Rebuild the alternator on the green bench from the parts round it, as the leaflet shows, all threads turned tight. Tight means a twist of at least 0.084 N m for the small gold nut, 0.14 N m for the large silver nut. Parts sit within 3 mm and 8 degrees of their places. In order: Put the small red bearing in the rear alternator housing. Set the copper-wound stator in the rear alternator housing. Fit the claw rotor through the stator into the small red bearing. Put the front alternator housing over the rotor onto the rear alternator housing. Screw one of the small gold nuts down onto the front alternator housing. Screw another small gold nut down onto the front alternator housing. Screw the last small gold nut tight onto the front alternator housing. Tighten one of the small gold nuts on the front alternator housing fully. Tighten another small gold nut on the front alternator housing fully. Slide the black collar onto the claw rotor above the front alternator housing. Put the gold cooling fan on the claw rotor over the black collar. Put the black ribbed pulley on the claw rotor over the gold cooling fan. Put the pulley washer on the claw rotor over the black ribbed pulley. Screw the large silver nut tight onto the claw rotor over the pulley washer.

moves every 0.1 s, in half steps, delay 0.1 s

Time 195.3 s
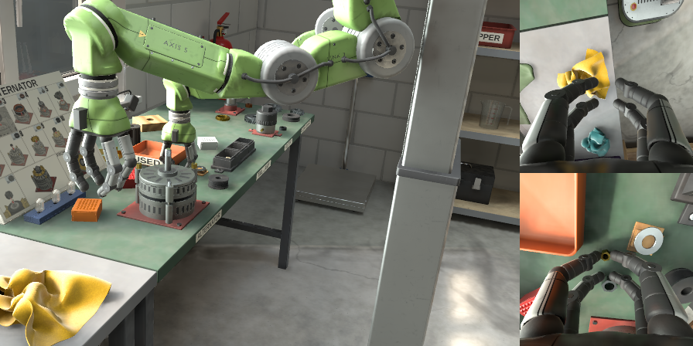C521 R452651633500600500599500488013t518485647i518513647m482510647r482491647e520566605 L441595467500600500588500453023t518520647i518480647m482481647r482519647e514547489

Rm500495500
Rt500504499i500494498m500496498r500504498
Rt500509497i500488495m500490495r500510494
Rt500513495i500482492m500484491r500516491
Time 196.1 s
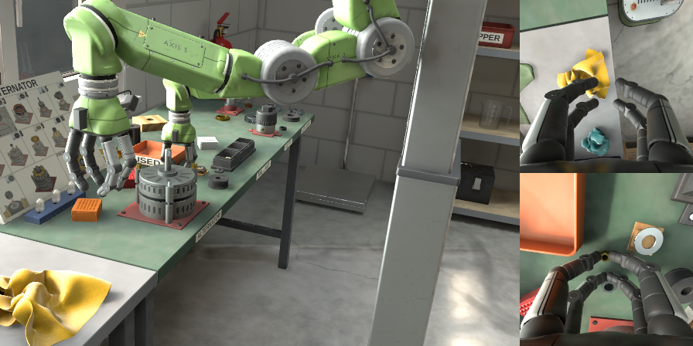C521 R451650633500600500599500488008t518487646i518511646m482506646r482495646e520566605 L441595467500600499588499453023t518520647i518480647m482481647r482519647e514547489

R504450497498498502500
R504434487500488500500
R507426472500476498500
R509430453500458498500
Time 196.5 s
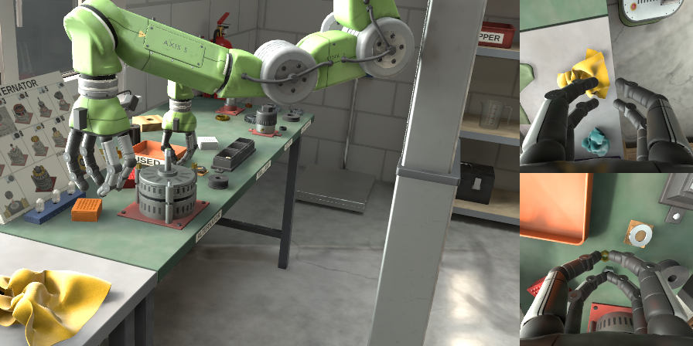C521 R452639631499600500600501494008t518487646i518511646m482506646r482495646e524566603 L441594467500600499588499453023t518520647i518480647m482481647r482519647e514547489

R510436437500442500500
R512440426500432500500
R512444420500426498500
R512446416500424498500
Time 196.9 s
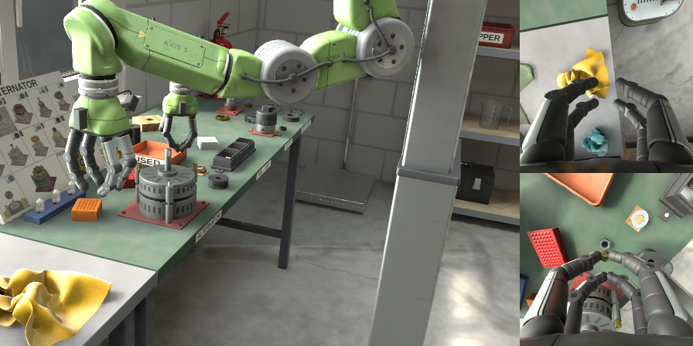C521 R454625617499600500593501538008t518487646i518511646m482506646r482495646e529564596 L441595467500600499588499453023t518520647i518480647m482481647r482519647e514547489

R512448416500422498500
R514448416500422498500
R514450416500424498500
R514454416498422498500
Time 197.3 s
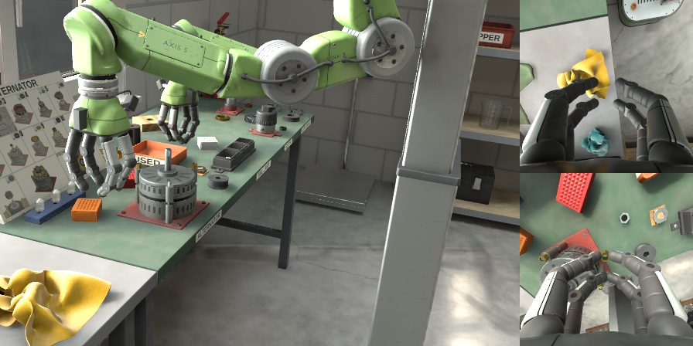C521 R456613598500600501557500582008t518487646i518511646m482506646r482495646e533561590 L441595467500600499588499453023t518520647i518480647m482481647r482519647e514547489

R514464418498422498500
R514476418500424498500
R512486418500424500500
R512496420498426500500
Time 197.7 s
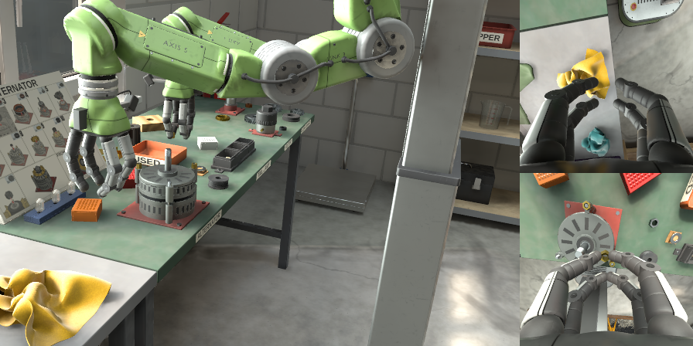C521 R458606580500600501501499600008t518487646i518511646m482506646r482495646e534557585 L441595467500600500588499453023t518520647i518480647m482481647r482519647e514547489

R513504422498430498500
R511520434498438498500
R510532449498450500500
R508544468498468500500
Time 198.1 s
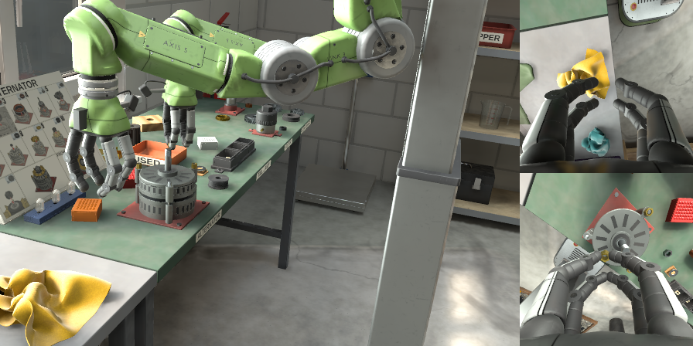C521 R460609564501600500452500588008t518487646i518511646m482506646r482495646e535557581 L441595467500600500588500453023t518520647i518480647m482481647r482519647e514547489

R505546483498484502500
R503536493
R502522500
R502510502500500500500
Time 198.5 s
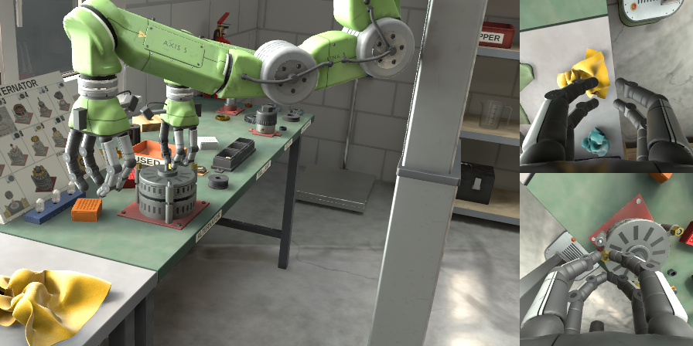C521 R461618560500600500443500582008t518487646i518511646m482506646r482495646e535560580 L441595467500600500588500453023t518520647i518480647m482481647r482519647e514547489

hold
hold
R502502498
R503504493
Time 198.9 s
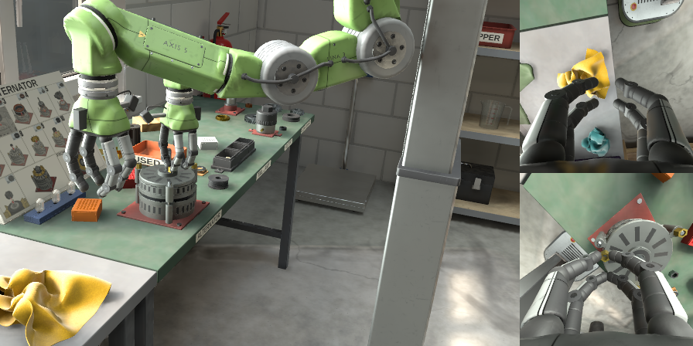C521 R461619560500600500442500582008t518487646i518511646m482506646r482495646e535560580 L441595467500600500588500453023t518520647i518480647m482481647r482519647e514547489

R502508489
R502512487
R502516489
R503518493
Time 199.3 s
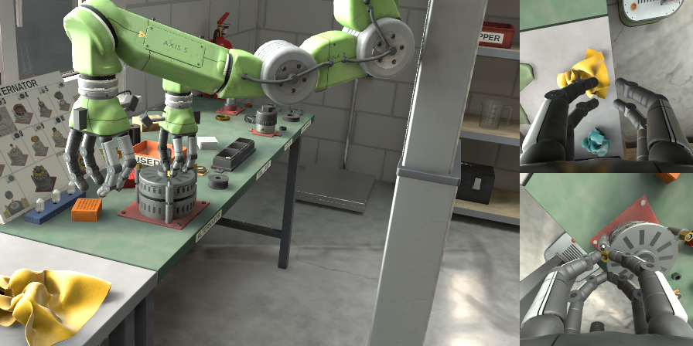C521 R461621557500600500443500582008t518487646i518511646m482506646r482495646e534561579 L441595467500600500588500453023t518520647i518480647m482481647r482519647e514547489

R502516498
R502512500
R502508502
R502504502498504502500
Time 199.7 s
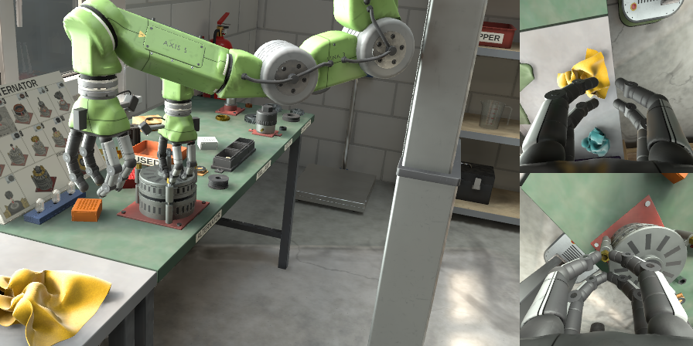C521 R461625557500600500443500582008t518487646i518511646m482506646r482495646e534562579 L441595467500600500588500453023t518520647i518480647m482481647r482519647e514547489

R504502499498528502500
R507500494500558500500
R508500490500586500500
R505500487500604500500
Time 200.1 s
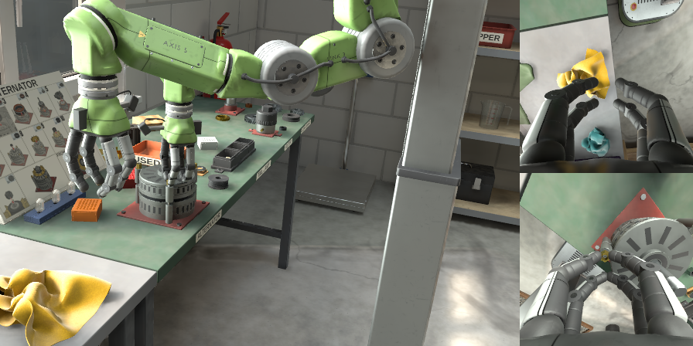C521 R461626556500600500470500595008t518487646i518510646m482506646r482495646e535564579 L441595467500600500588500453023t518520647i518480647m482481647r482519647e514547489

R504500487500610500500
R501500485500612500500
R497500486500614500500
R494500489498614500500
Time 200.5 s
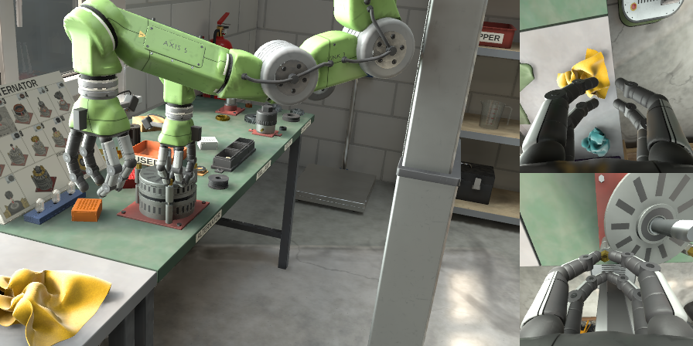C521 R461626552499600500551500586008t518487646i518510646m482506646r482495646e534566577 L441595467500600500588500453023t518520647i518480647m482481647r482519647e514547489

R492500491498612500500
R491500494500612500500
R489500496500614500500
R487500498500612500500t501512495i500485494
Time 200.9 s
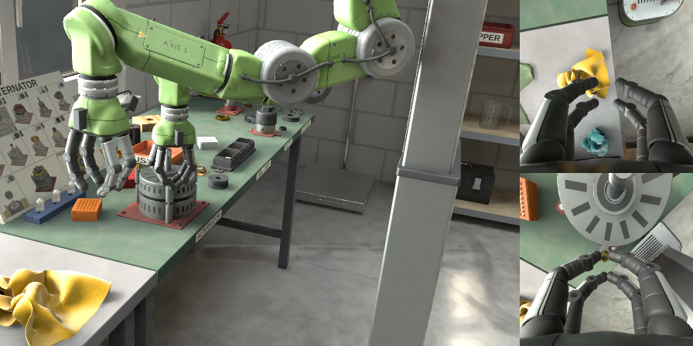C521 R458626550499600501598501518008t518486646i518510646m482506646r482495646e531567576 L441595467500600500588500453023t518520647i518480647m482481647r482519647e514547489

R486500503500614500500
R489500506498614500500
R490500510498612500500
R492500512500612500500
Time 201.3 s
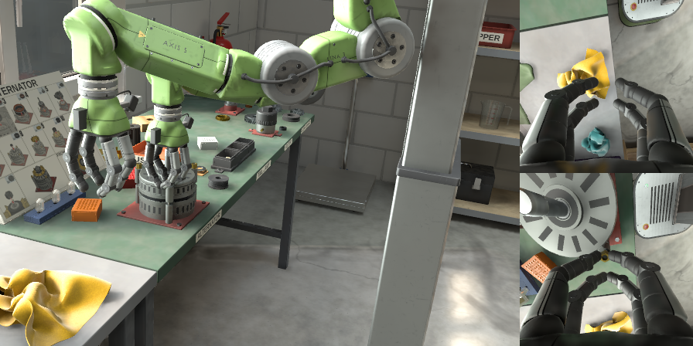C521 R455626550500600500578500437008t518486646i518510646m482506646r482495646e528568576 L441595467500600500588500453023t518520647i518480647m482481647r482519647e514547489

R495500515500612500500
R497500517500614500500
R502500518500614500500
R504500518498612500500
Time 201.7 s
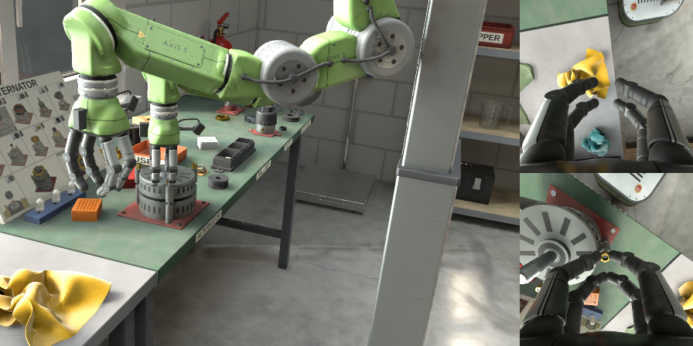C521 R453626553500600501503501400008t519487646i518511646m482506646r482495646e527569577 L441595467500600500588500453023t518520647i518480647m482481647r482519647e514547489

R507500517498612500500
R511500516500612500500
R513500514500612500500
R515500511500610500500
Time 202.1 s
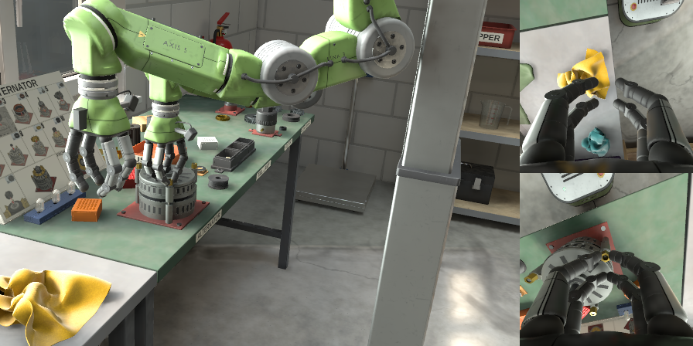C521 R454626557500600500426500432008t519487646i518511647m482506646r482495646e529571578 L441595467500600500588500453023t518520647i518480647m482481647r482519647e514547489

R514500507500594500500
R513500505500572500500
R509500502500540500500
hold
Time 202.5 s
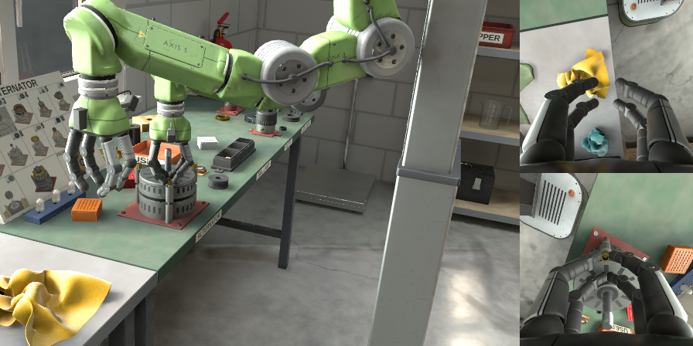C521 R457626558500600500401500489008t519487646i518511647m482506646r482495646e531573579 L441595467500600500588500453023t518520647i518480647m482481647r482519647e514547489

hold
Rt500508497i500488495m500489495r500512495
R502500502500498500500t500503499i500496498m500496498r500504498
R502500502500494500500t500499500i500501500m500501500r500499500
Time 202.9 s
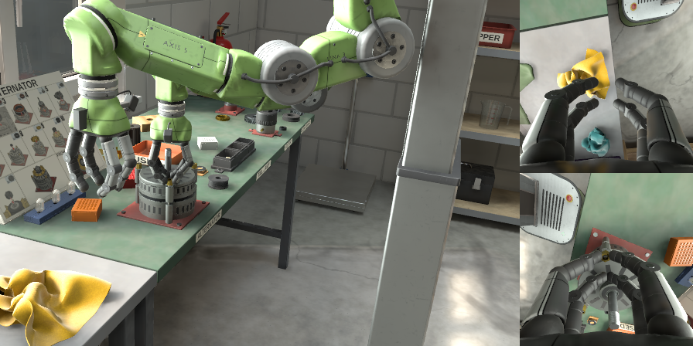C521 R457626558500600500400500491009t519487646i518511647m482506646r482495646e530573579 L441595467500600500588500453023t518520647i518480647m482481647r482519647e514547489

R500500500500486500500t500499500i500501500m500501500
R496500499500458500500t500498500i500501500m500502500r500498500
R491498498500428500500t500497500i500502500m500502500r500498500
R491498494500406500500t500494500i500506500m500507500r500493500
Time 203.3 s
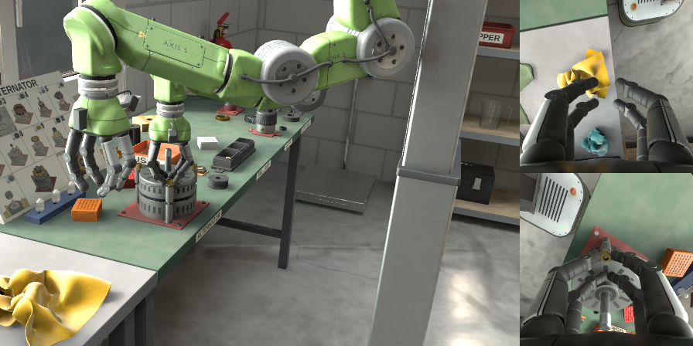C521 R455626558501600500408501461014t519485646i518514647m482509646r482493646e529572578 L441595467500600500588500453023t518520647i518480647m482481647r482519647e514547489

R492498489500396500500t500493500i500507499m500510500r500489500
R494498489500392502500t500496500i500505499r500489500
R496496489500392502500t500501500i500502500
R500498488500392500500t500502500
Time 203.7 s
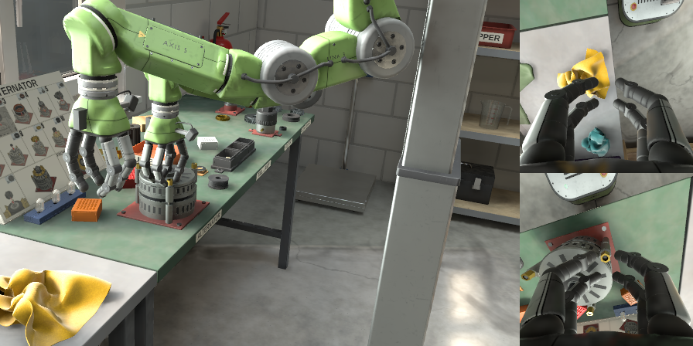C521 R453626555500600500465501406025t519479646i518520646m482518646r482482646e527570577 L441595467500600500588500453023t518520647i518480647m482481647r482519647e514547489

R503498485500390500500
R505500487500392500500m500501500
R507498486500392500500
R512498487500392500500
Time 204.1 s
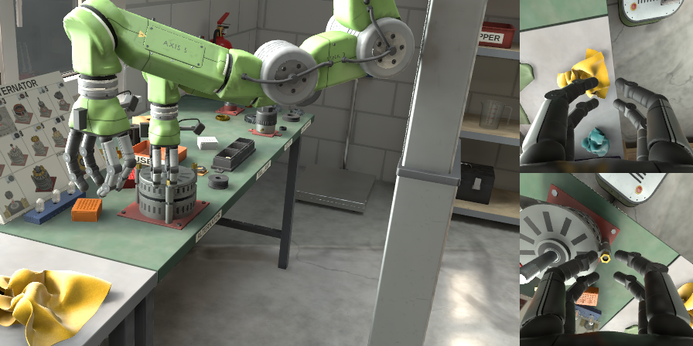C521 R454626552500600501545500411023t519481646i518520647m482519646r482481646e527568576 L441595467500600500588499453023t518520647i518480647m482481647r482519647e514547489

R513498491498390500500
R515500495500390500500
R516498497500392500500
R518498498500392500500
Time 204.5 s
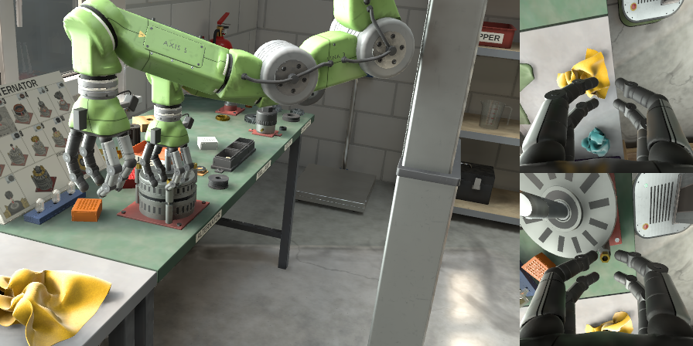C521 R457626550500600500596500474023t519481646i518520647m482519646r482481646e529568576 L441595467500600500588500453023t518520647i518480647m482481647r482519647e514547489

R517498503500392500500
R518500507500390500500
R516498509500392500500
R513498512500392500500
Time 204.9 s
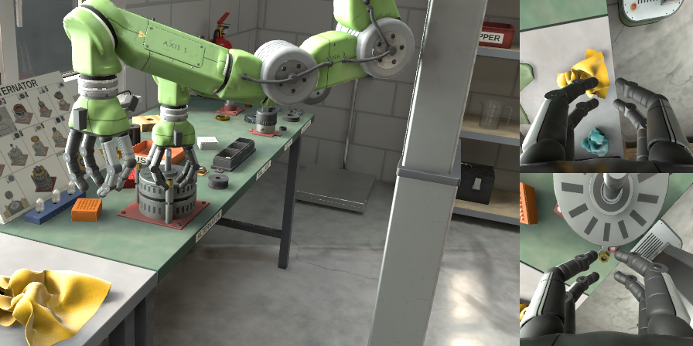C521 R460626551500600500585500553023t519481646i518520647m482519646r482481646e533567577 L441595467500600500588500453023t518520647i518480647m482481647r482519647e514547489

R511498512498392500500
R509498514498390500500
R507500515500390500500
R503500516500392502500
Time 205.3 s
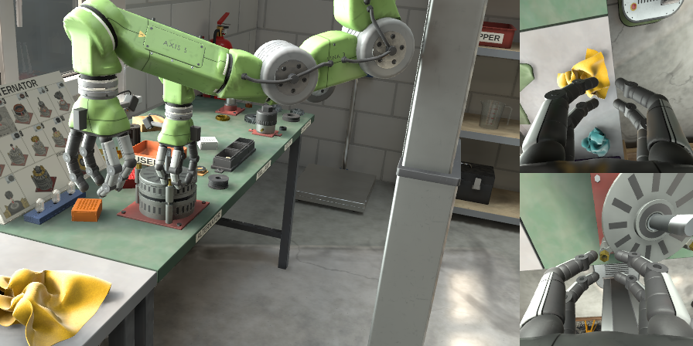C521 R462626554500600500517500598023t519481646i518520647m482519646r482481646e535566578 L441595467500600500588500453023t518520647i518480647m482481647r482519647e514547489

R499498516500396502500
R499498515500410500500
R498498509500430500500
R499498504500462500500
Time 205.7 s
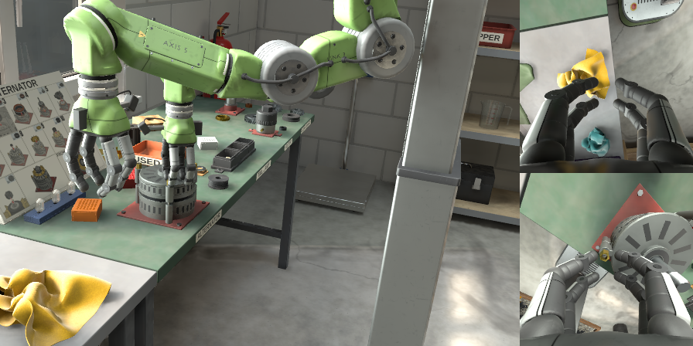C521 R461625556500600500452500588023t519481646i518520647m482519646r482481646e535564579 L441595467500600500588500453023t518520647i518480647m482481647r482519647e514547489

R501500504500488500500
hold
hold
R506498499
R507498496502500500500
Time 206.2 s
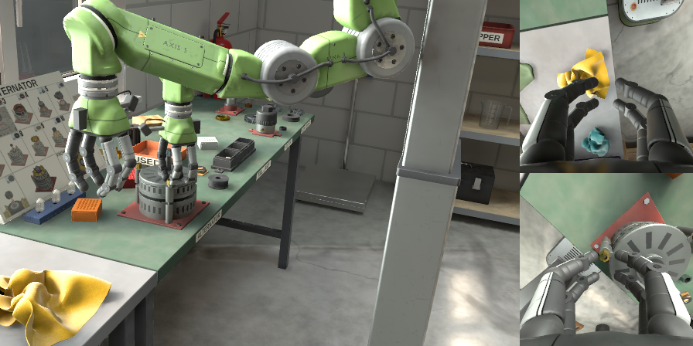C521 R461626557500600500447500585023t519481646i518520647m482519646r482481646e535564579 L441595467500600500588500453023t518520647i518480647m482481647r482519647e514547489

hold
hold
hold
Rt500505500i500495500m500496500r500504500
hold
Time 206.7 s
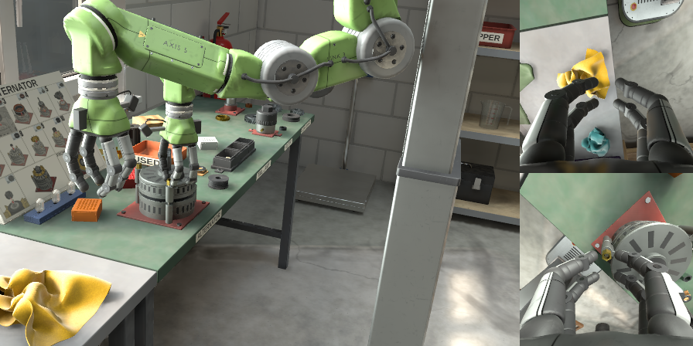C521 R461626556500600500447500585023t519481646i518520647m482519646r482481646e535564579 L441595467500600500588500453023t518520647i518480647m482481647r482519647e514547489

Ri500495500r500504500
Rt500505500i500494500m500496500r500504500
Ri500495500m500496500r500504500
Rt500504500i500499499m500496500r500504500
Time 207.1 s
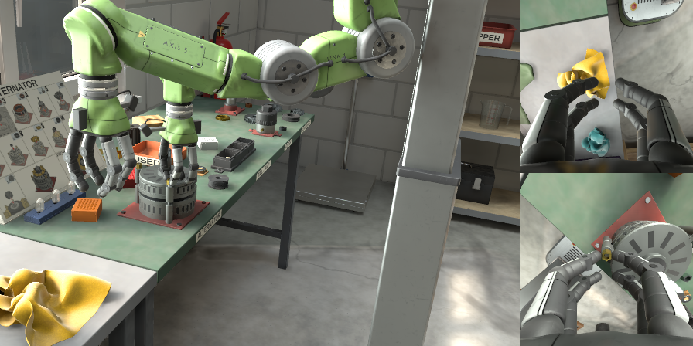C521 R461626556500600500447500585011t519487646i518514647m482515646r482485646e535564579 L441595467500600500588500453023t518520647i518480647m482481647r482519647e514547489

Rt500499500i500500499m500496500r500504500
Rm500496500r500504500
Rm500496500r500504500
Rm500496500r500505500
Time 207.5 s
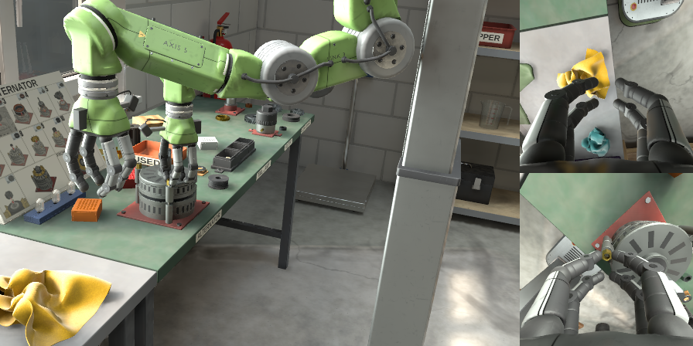C521 R461626556500600500447500585012t519487647i518515647m482510646r482490646e535564579 L441595467500600500588500453023t518520647i518480647m482481647r482519647e514547489

R502498502m500496500r500505500
Rm500496500r500504500
Rt500505498i500493497m500495497r500506497
Rt500511496i500485494m500487493r500513493
Rt500515494i500479491m500481490r500519489
hold
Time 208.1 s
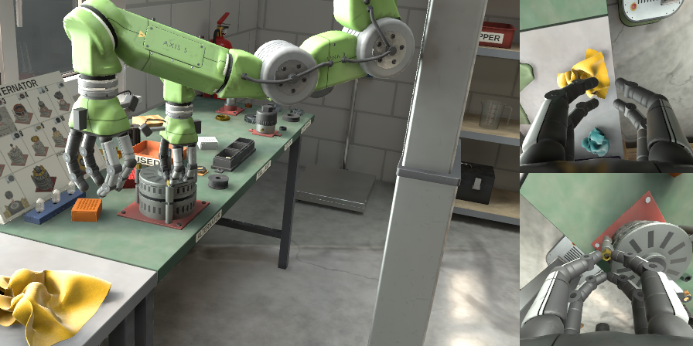C521 R461626556500600500447500585008t519489646i518513646m482506645r482495646e535564579 L441595467500600500588500453023t518520647i518480647m482481647r482519647e514547489

R504498499500514500500
R505498495500542500500r500517491
R504498491500572500500
R504498487500596502500
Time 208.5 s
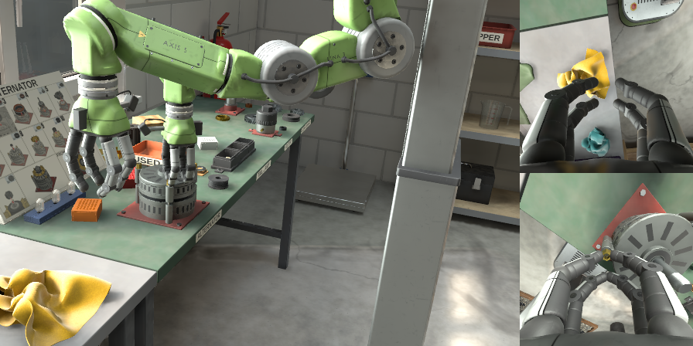C521 R462626555501600500475500597008t519489646i518512646m482506645r482495646e535564579 L441595467500600500588500453023t518520647i518480647m482481647r482519647e514547489

R501498485500608502500
R499498486498612500500
R495498487498612500500
R491500487500612500500
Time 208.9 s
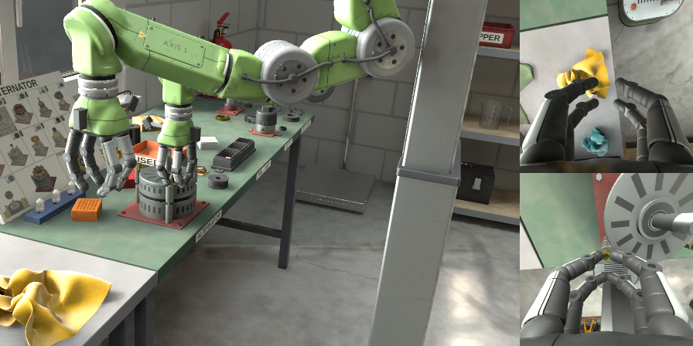C521 R461626551500600500555500583008t518489646i518512646m482506645r482495646e534567577 L441595467500600500588500453023t518520647i518480647m482481647r482519647e514547489

R490498490500612500500
R489498494500612500500
R487500496500612500500
R486500501500612500500
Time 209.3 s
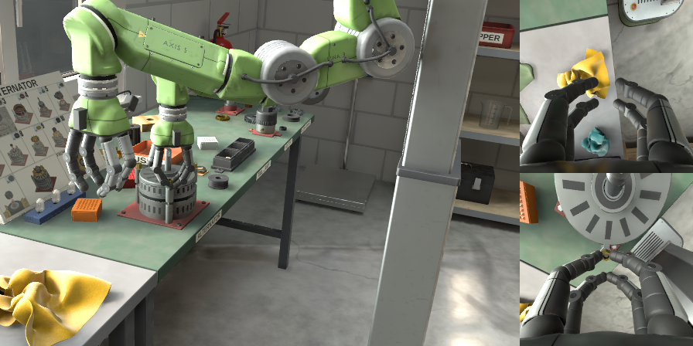C521 R458626549500600500599500513008t518489646i518512646m482506645r482495646e530568576 L441595467500600500588500453023t518520647i518480647m482481647r482519647e514547489

R487498505500614500500
R487498509500614500500
R490500510500614500500
R493498514500612500500
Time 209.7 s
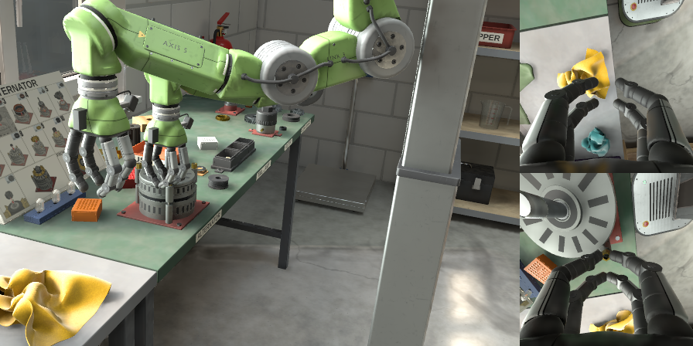C521 R454626551500600500574500433008t518489646i518512646m482506645r482495646e527568576 L441595467500600500588500453023t518520647i518480647m482481647r482519647e514547489

R495498515500612500500
R497500517500614500500
R502500518500614500500
R506498517500612500500
